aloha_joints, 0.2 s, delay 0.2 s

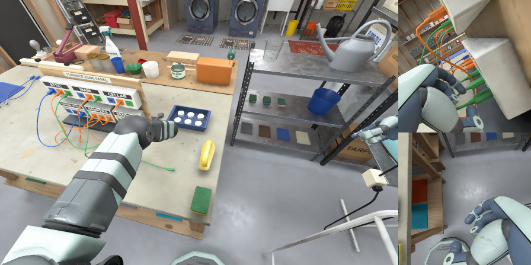R joints 161 23 -29 91 -35 -60 51, 466 -334 348, -20 79 -58, 59 -38 -72, 20, tips 14 17 90, 14 62 91, 5 37 63, -8 34 55. L joints 93 1 8 55 66 4 71, 623 416 79, 40 41 -82, 6 -90 -42, 12, tips 14 -22 90, 14 -57 91, 6 -36 62, -8 -34 55. Torso joints 827. Base. Head 10 49. Camera 133 12 678, 65 11 -75, 17 -99 0
[1.626, 0.023, 0.139, 0.965, 1.157, 0.068, 1.242, 0.14, 0.014, -0.022, 0.090, 0.014, -0.057, 0.091, 0.006, -0.036, 0.062, -0.008, -0.034, 0.055, 2.804, 0.407, -0.498, 1.593, -0.608, -1.043, 0.898, 0.25, 0.014, 0.017, 0.090, 0.014, 0.062, 0.091, 0.005, 0.037, 0.063, -0.008, 0.034, 0.055, 0.827, 0.000, 0.000, 0.000, 0.168, 0.851]

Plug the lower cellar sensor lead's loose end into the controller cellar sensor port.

[1.848, 0.076, 0.185, 1.513, 1.235, 0.222, 1.529, 0.15, 0.014, -0.023, 0.090, 0.014, -0.057, 0.091, 0.006, -0.036, 0.062, -0.008, -0.034, 0.055, 2.804, 0.408, -0.498, 1.592, -0.608, -1.044, 0.899, 0.25, 0.014, 0.017, 0.090, 0.014, 0.062, 0.091, 0.005, 0.037, 0.063, -0.008, 0.034, 0.055, 0.827, 0.000, 0.000, 0.000, 0.167, 0.851]
